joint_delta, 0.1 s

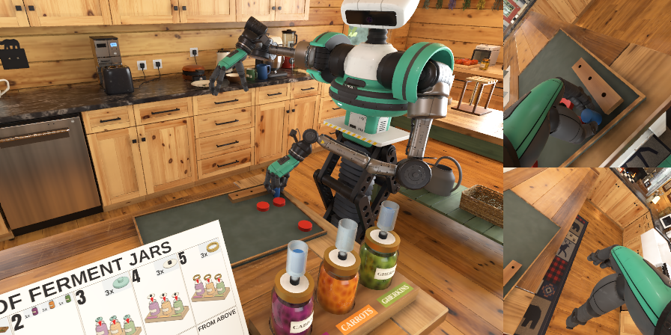R joints 93 64 -72 121 -110 88 -122, 432 -214 1271, 0 -1 -100, 100 -7 0, 96, tips 15 -12 123, 21 106 124, 4 106 125, -13 107 122, -28 104 102. L joints 13 19 -49 114 1 -78 39, 366 -8 958, -1 -1 -100, -96 27 0, 18, tips 15 -30 124, 24 -63 125, 6 -63 125, -10 -40 65, -21 -39 59. Torso joints 420. Base. Camera 966 781 1547, -47 -75 -46, -85 53 1

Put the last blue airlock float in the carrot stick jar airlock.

R501499500499501501500500t500500500 L514509503519518480501484t501492498i500503500m500504499r500500498l501500498 B500500500
